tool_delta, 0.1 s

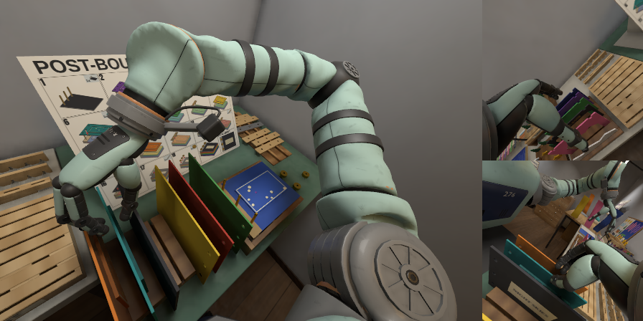R -110 234 101, 7 96 -26, -70 -14 -70, 13, tips 13 27 104, 18 52 106, 3 52 105. L -385 178 -73, 0 100 0, 68 0 -73, 81, tips 13 10 103, 18 -89 104, 3 -90 105. Base. Head -44 32. Camera 411, 16 69 71, 98 -22 0

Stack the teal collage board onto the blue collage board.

R498496510499500499501t500499500m500501500 L500500500500500500500 B500500500
